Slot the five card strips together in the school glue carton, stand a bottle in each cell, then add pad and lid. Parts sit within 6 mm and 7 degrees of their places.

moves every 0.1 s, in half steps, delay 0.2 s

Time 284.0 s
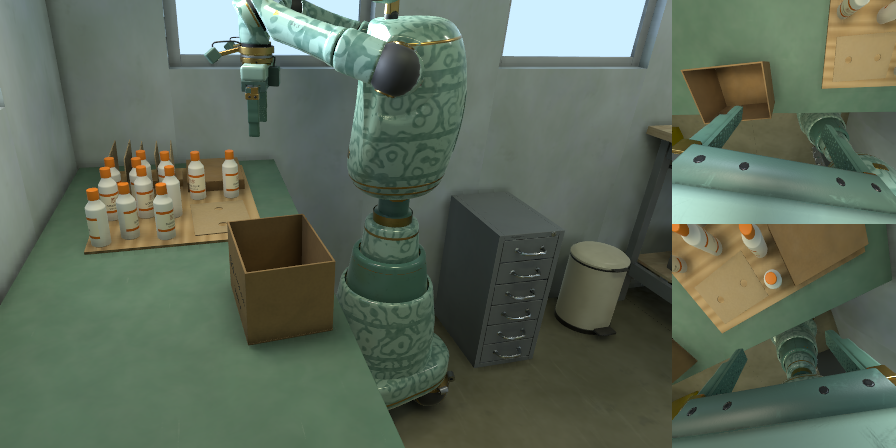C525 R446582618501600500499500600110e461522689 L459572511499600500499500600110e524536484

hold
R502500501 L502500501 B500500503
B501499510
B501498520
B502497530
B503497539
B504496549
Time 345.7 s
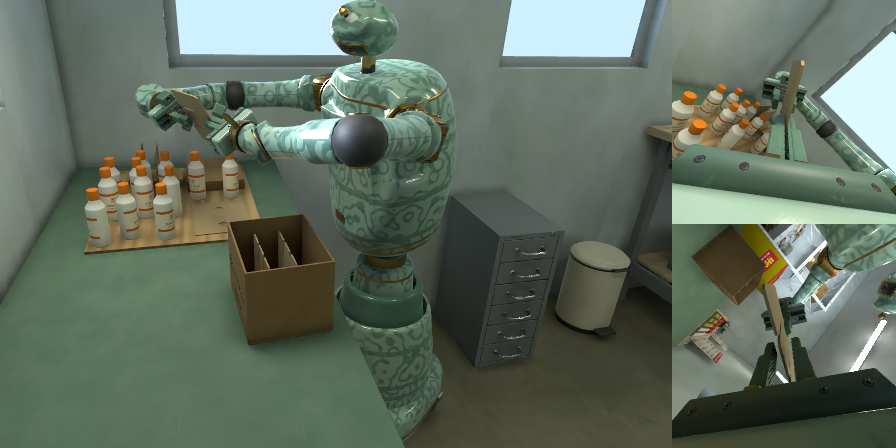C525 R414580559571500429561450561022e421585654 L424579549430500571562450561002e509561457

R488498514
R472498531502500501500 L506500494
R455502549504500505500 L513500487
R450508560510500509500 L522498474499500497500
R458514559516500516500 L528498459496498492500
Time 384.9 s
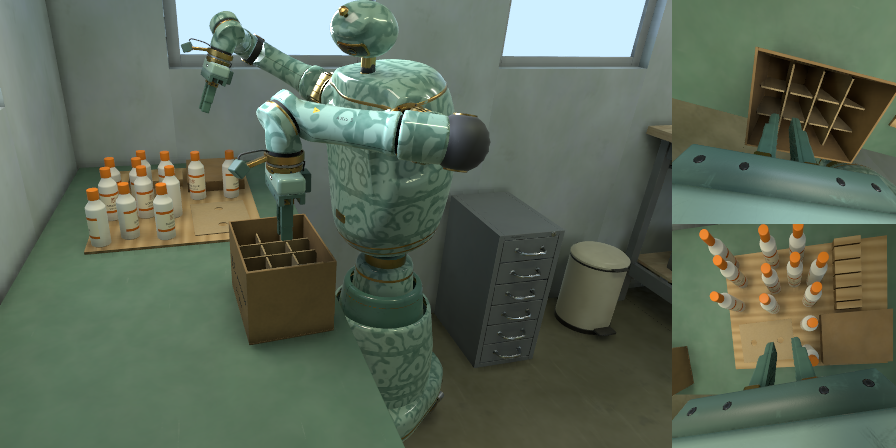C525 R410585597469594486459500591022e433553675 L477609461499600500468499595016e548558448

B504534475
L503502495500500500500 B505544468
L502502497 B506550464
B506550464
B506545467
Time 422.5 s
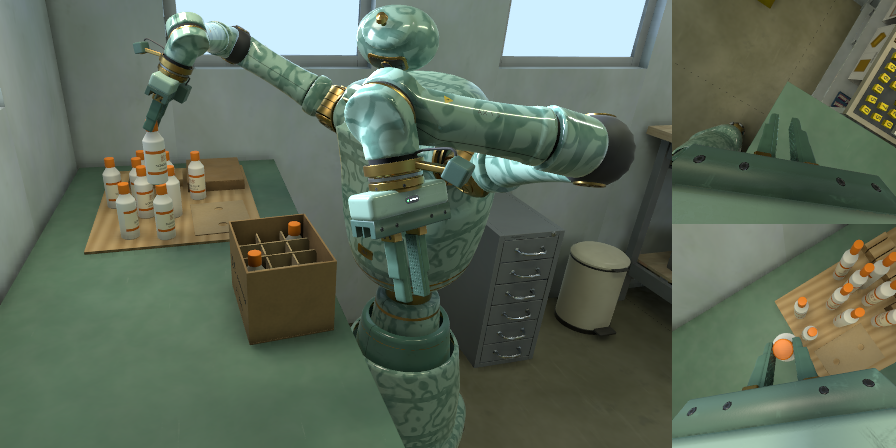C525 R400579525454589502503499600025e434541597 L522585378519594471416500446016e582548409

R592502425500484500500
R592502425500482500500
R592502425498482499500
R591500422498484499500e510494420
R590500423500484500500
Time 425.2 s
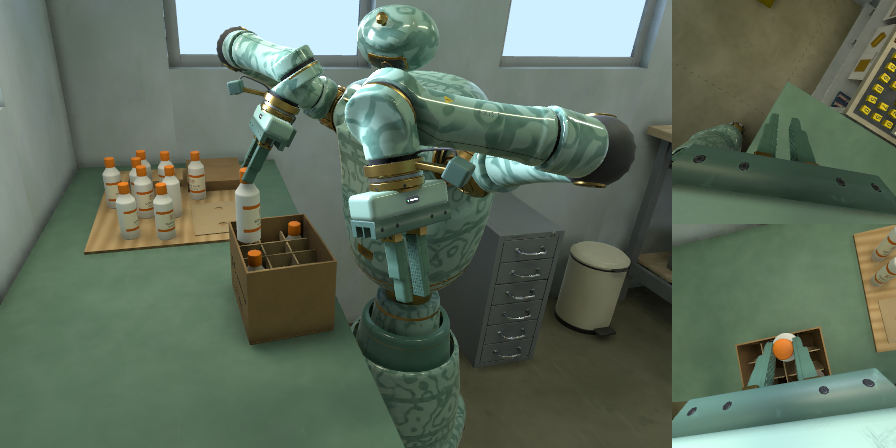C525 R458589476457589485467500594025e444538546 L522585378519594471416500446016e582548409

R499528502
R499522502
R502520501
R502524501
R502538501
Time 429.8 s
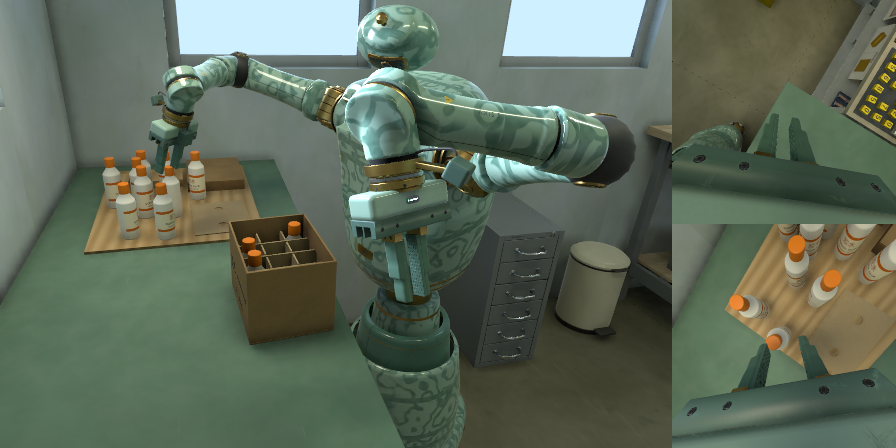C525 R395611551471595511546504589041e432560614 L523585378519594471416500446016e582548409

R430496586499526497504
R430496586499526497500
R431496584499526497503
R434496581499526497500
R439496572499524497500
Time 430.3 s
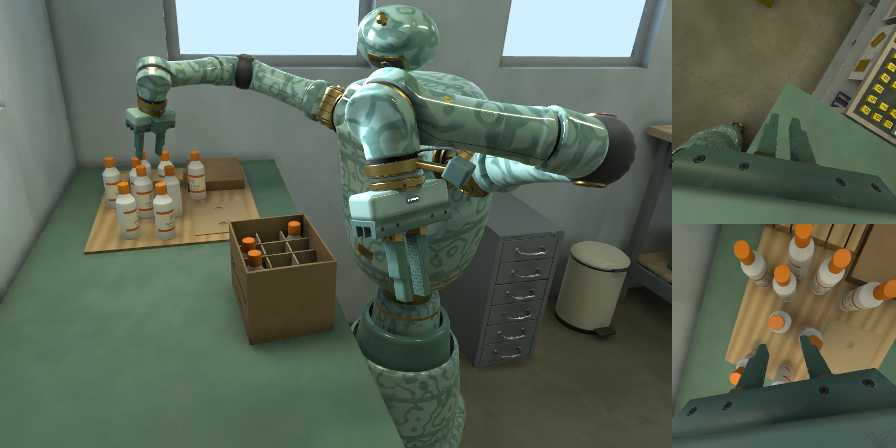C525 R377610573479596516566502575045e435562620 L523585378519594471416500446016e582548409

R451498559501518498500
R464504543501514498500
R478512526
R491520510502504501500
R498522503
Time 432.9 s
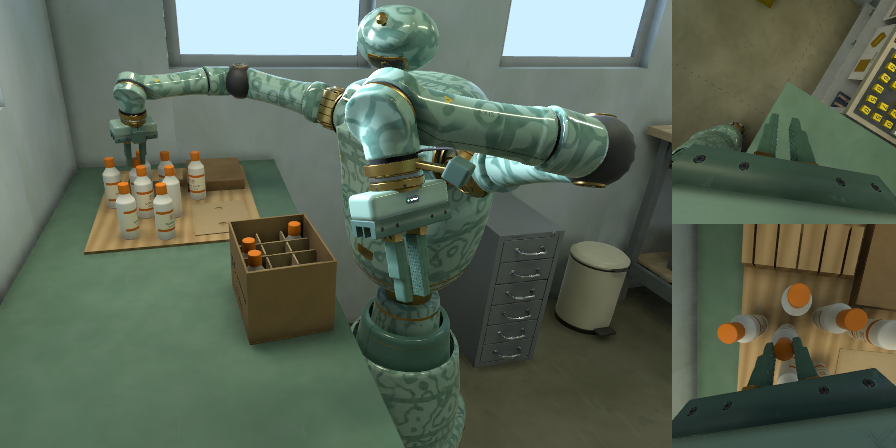C525 R362623591486597519581500559025e432567617 L523585378519594471416500446016e582548409

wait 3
R500486500
R500470500
R501442498
R503418499
R503398499
R502390501
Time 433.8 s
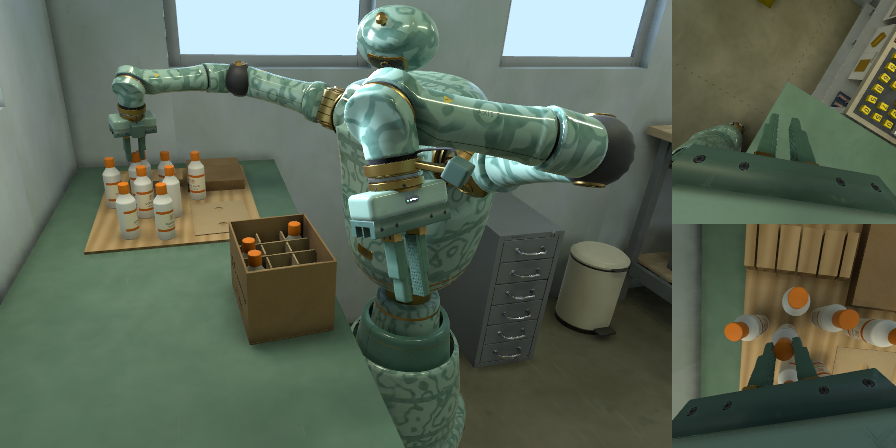C525 R362615591486597519581500559025e432563616 L522585378519594471416500446016e582548409

R502390501
R501392498
R507406493500498500500
R516424484500494500500
R533452465502486501500
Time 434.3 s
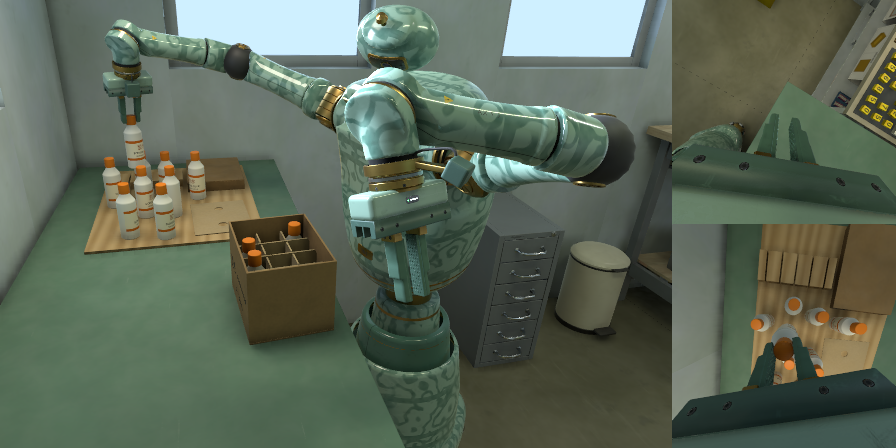C525 R362590591487597519581500559025e433552611 L522585378519594471416500446016e582548409

R550474444500480500500
R564490430500474500500
R573496421498472499500
R576500416498470499500
R577500414498470499500
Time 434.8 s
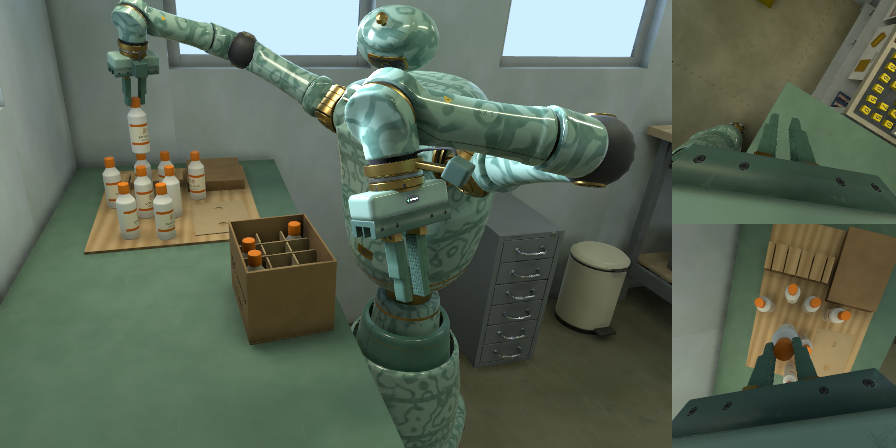C525 R371579580483597517571500570025e436546612 L522585378519594471416500446016e582548409

R577500414500470500500
R577500414498470499500e493500486
R577500414499470497500e490500479
R577500414499470497500
R577500414500470500500
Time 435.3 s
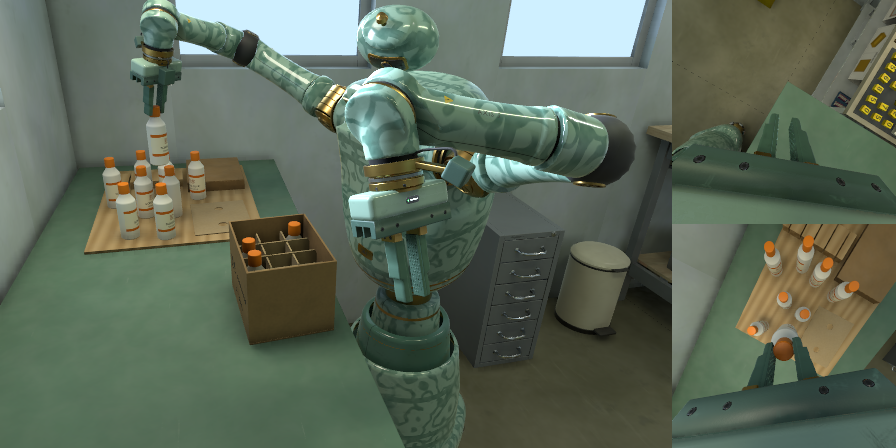C525 R391579558479597512550500586025e437545613 L523585378519594471416500446016e582548409

R579500416500470500500
R579500416498470499500
R577500414498470499500
R578500413498468499500
R580500414498468499500
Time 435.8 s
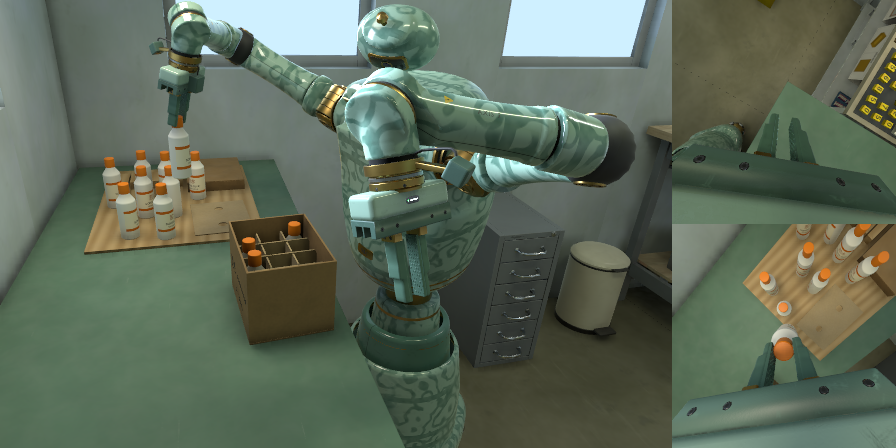C525 R413579534477597506523500597025e434542600 L523585378519594471416500446016e582548409

R580500414498470499500
R579502416500470500500
R577500414500470500500
R578500413498470499500e505498414
R576500416498470499500
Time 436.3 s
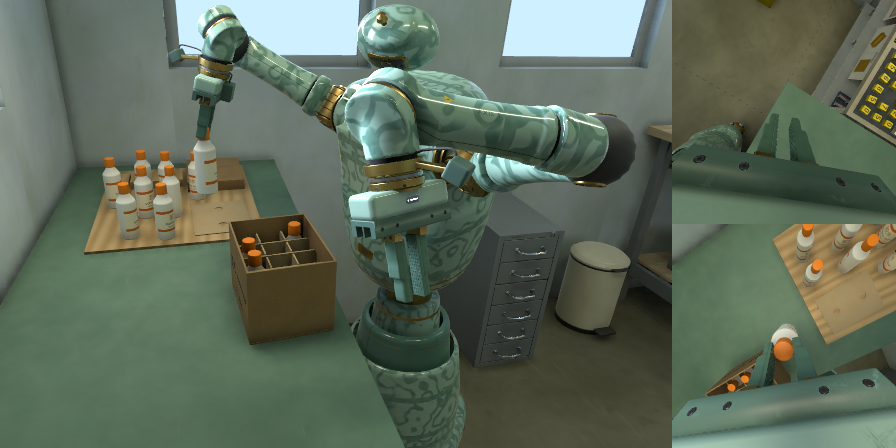C525 R431580515476597500498499600025e433539585 L522585378519594471416500446016e582548409

R573502421498472499500
R562500433498476499500
R550500447498480499500
R533508465498486499500
R519514479500492500500
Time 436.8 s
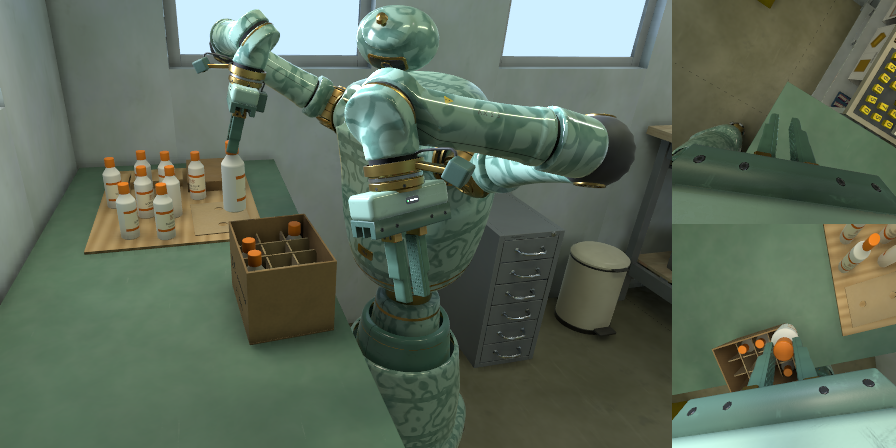C525 R451580493477597494472499596025e437537562 L523585378519594471416500446016e582548409

R508516491
R504514498
R502508501
R501502503
hold
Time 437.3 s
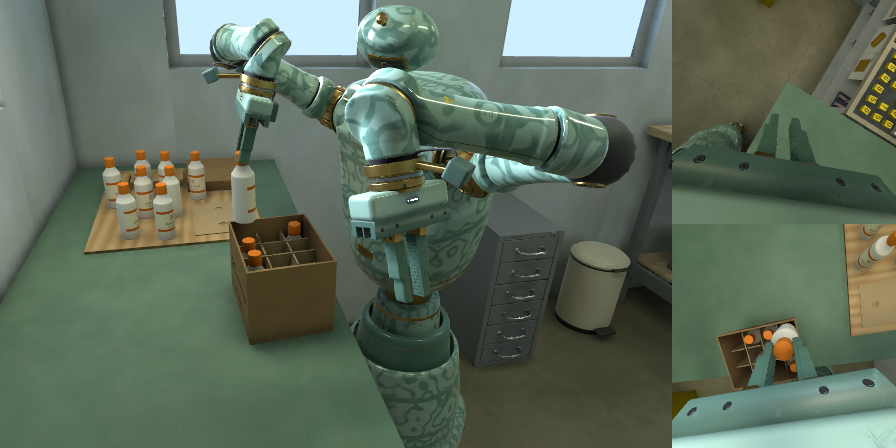C525 R454584489478597493467499594025e437539558 L523585378519594471416500446016e582548409

R502500501
hold
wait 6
R503508499498500499500
R504516498
R503524499
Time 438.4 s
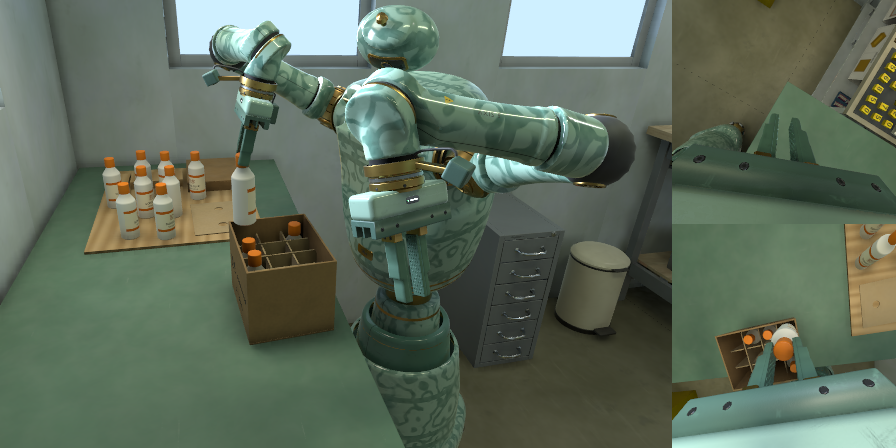C525 R454584489478597493467499594025e437539558 L523585378519594471416500446016e582548409

R500526500
R499530502
R499530502
R499526502
R501522503
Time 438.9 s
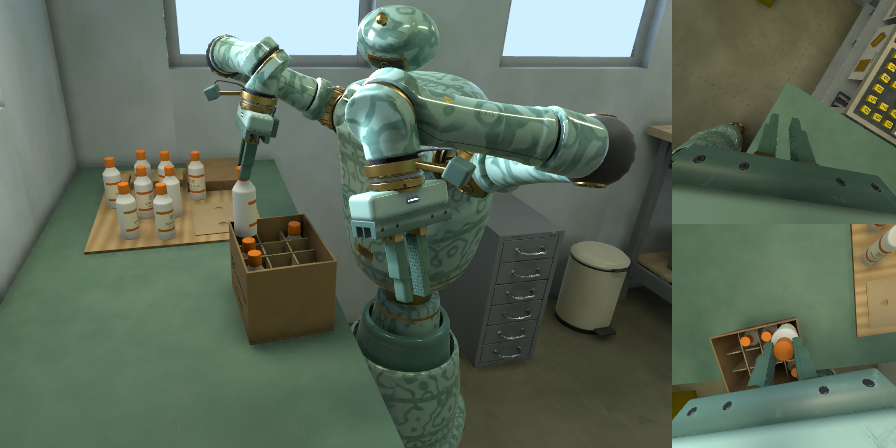C525 R454592488478597492467500594025e435543558 L523585378519594471416500446016e582548409

R501520503e491520499
R502524501
R500540500
R500556500
R502566501
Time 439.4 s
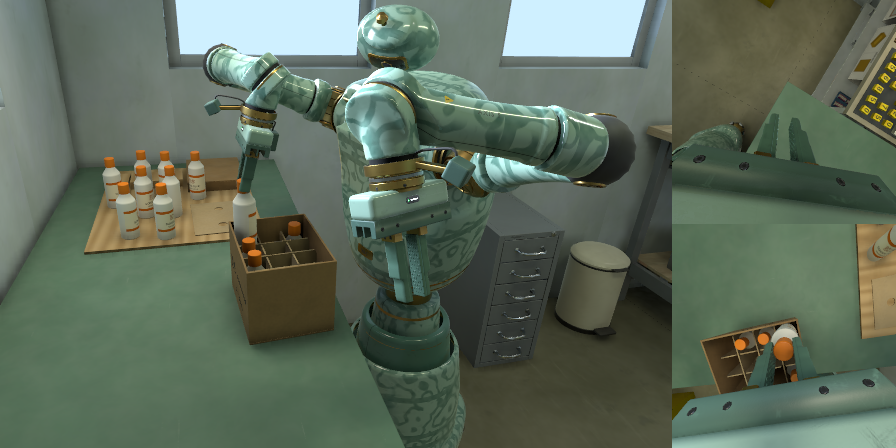C525 R454598489478597492467500594025e433548557 L523585378519594471416500446016e582548409

R502568501
R501568503
R501562503
R502550501
R502536501
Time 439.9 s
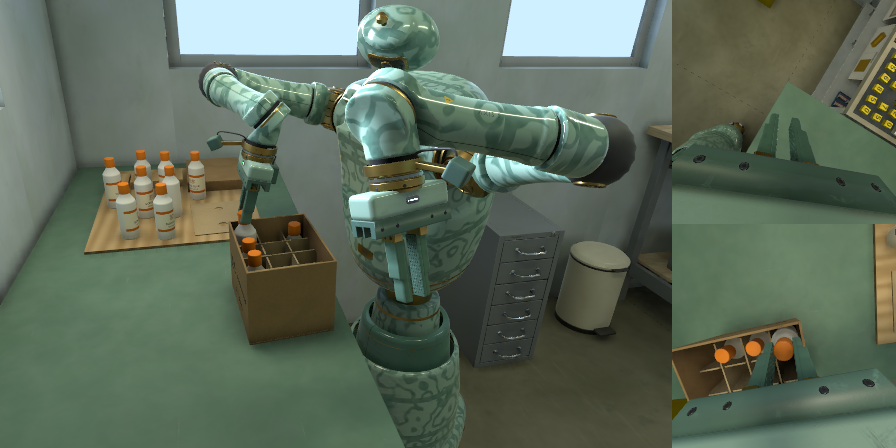C525 R454616489478597492467500594025e430558556 L523585378519594471416500446016e582548409

R500522500
R500512500
R502506501
hold
hold
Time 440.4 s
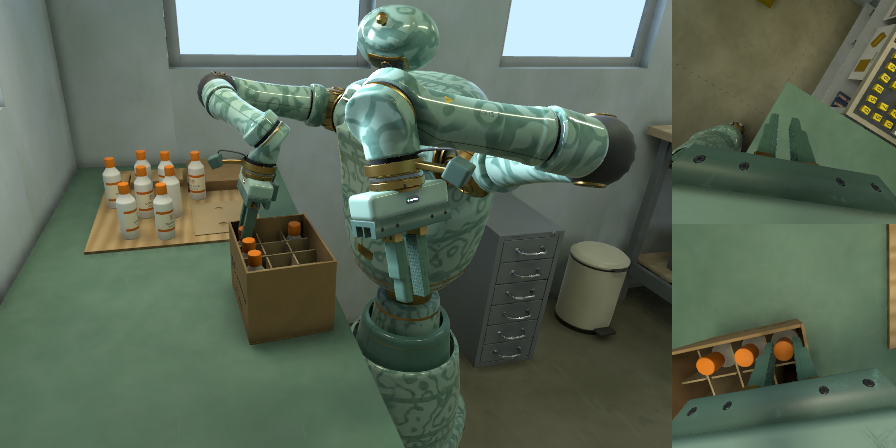C525 R454624489478597492467500594025e429564555 L523585378519594471416500446016e582548409

hold
R499498502500500500510
R500498500500500500505
hold
hold
R501492503
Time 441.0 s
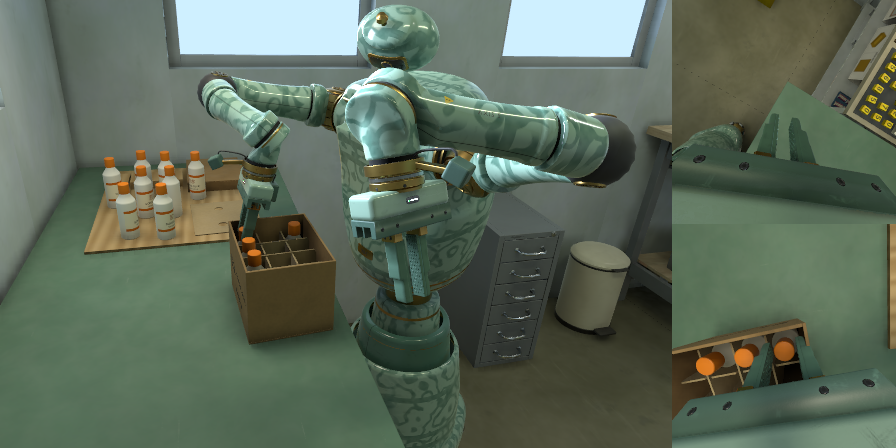C525 R454624488478597492467500594030e430564555 L523585378519594471416500446016e582548409

R501480503e501494503
R501462503e502484504
R498448503e504474505
R485450514502504501500
R467466531501508503500
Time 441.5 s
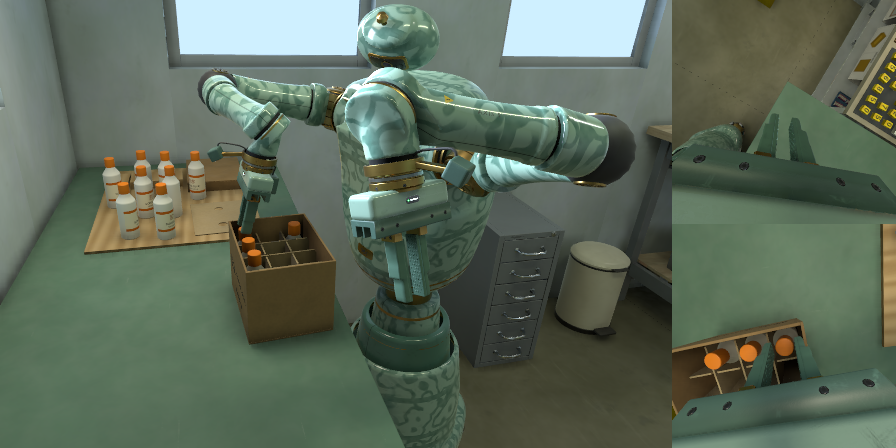C525 R454619489478597492467500594030e430562556 L523585378519594471416500446016e582548409

R446482551499512504503
R428492567499516504500
R417496577501518506500
R413496579501518506500
R413496579501518506500
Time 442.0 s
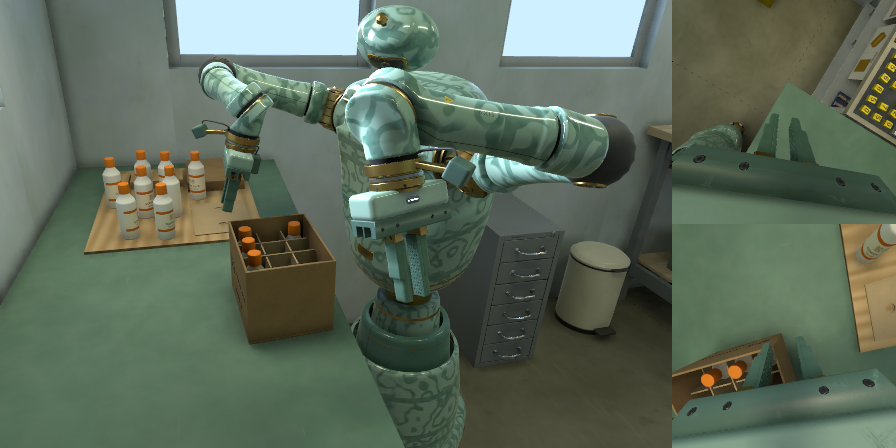C525 R439612502474596495478499598033e427557573 L523585378519594471416500446016e582548409

R412496581501518506500
R412496581501518506503
R413496579503518507500
R412496581503520507500
R414496582503520507500
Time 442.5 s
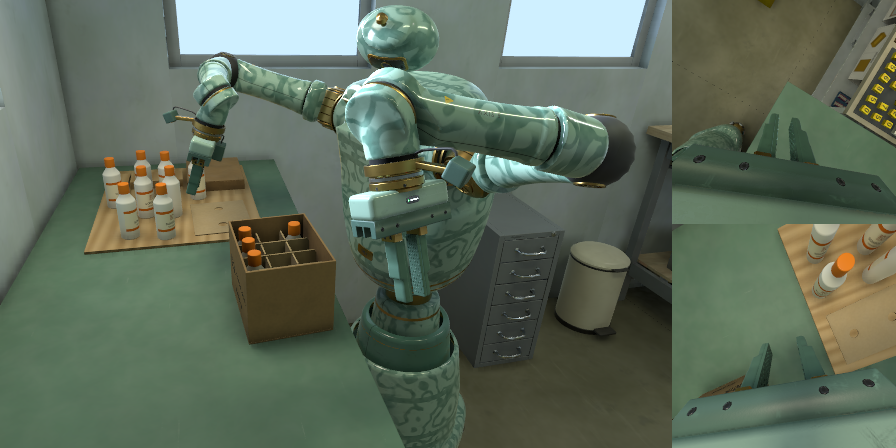C525 R418612521470595499492499600036e427557591 L523585378519594471416500446016e582548409

R415496580501518506503
R412494581500518507500
R412496581500518507500
R415496580503518507500
R412496581503518507500
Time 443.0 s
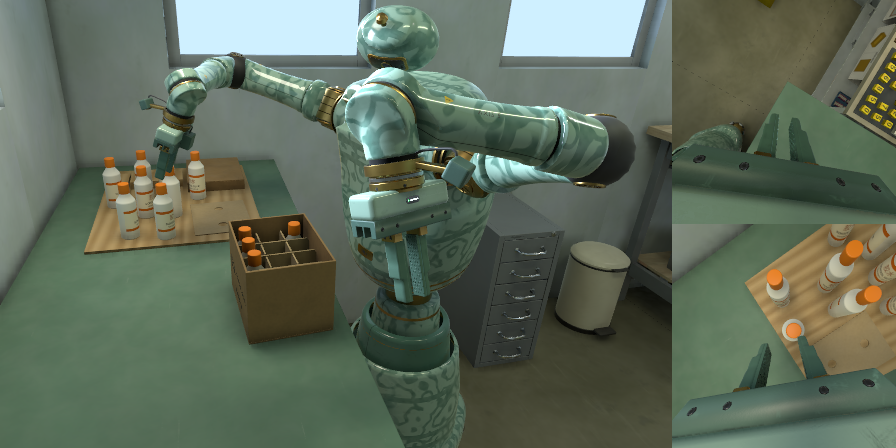C525 R393611544466594505511498599039e431560611 L523585378519594471416500446016e582548409

R412494581502520508500
R414494582500520507504
R415494580500518507500
R415496580503518507503
R413496579503518507500
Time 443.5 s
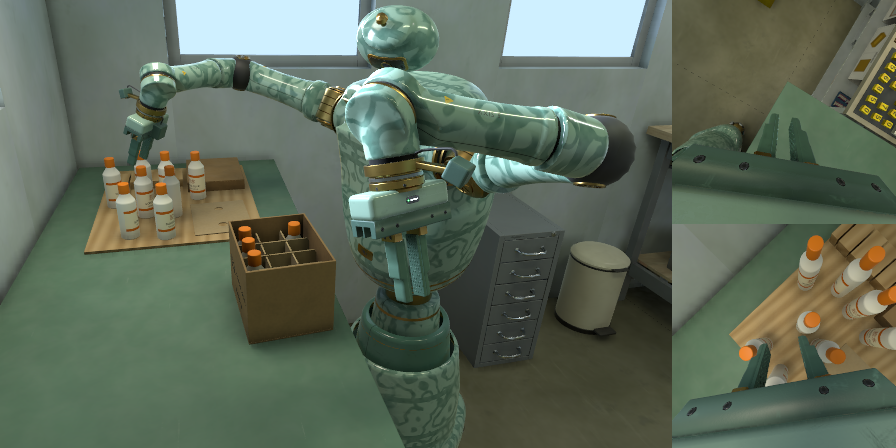C525 R373610562463592511526499597043e433562616 L523585378519594471416500446016e582548409

R414496577503518507500
R418496575500518507500
R428496567500516507500
R441498555501512506503
R459504535502508504500
